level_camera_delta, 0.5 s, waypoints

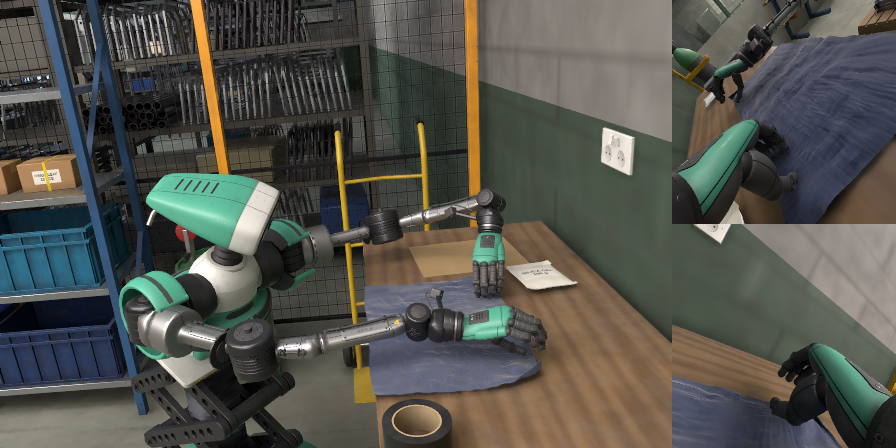R 323 602 982, 74 68 -3, 64 -71 -28, 32, tips 15 23 124, 21 70 126, 4 70 125, -13 71 122, -28 73 109. L 306 627 1298, -1 100 1, 33 0 94, 36, tips 15 -25 124, 21 -75 125, 4 -75 125, -13 -75 122, -27 -77 109. Camera 642, -3 31 95, 100 10 0

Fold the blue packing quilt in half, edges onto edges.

R503502501500499500501t500499500i500500499m500500500r500500500l500501500 L501504501501499500515t500511501i501497501m500497501r500497500l500497500
